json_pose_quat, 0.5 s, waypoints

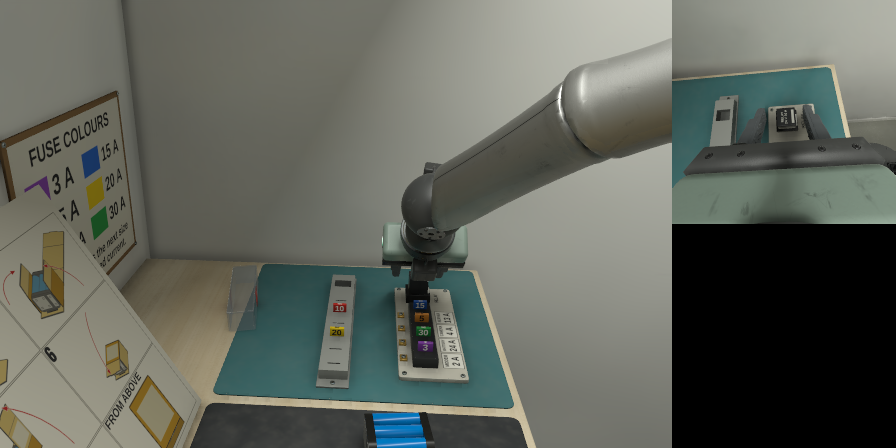R 533 -256 57, 1 -71 -71, -100 -1 0, 53. Camera 603 585 464, 6 -93 -37, -100 -7 1
{"arm": {"position": [0.533, -0.256, 0.057], "rotation": [0.268, 0.656, -0.651, 0.272], "gripper": 0.053}}

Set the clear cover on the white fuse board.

{"arm": {"position": [0.640, -0.237, 0.105], "rotation": [0.172, 0.696, -0.657, 0.235]}}
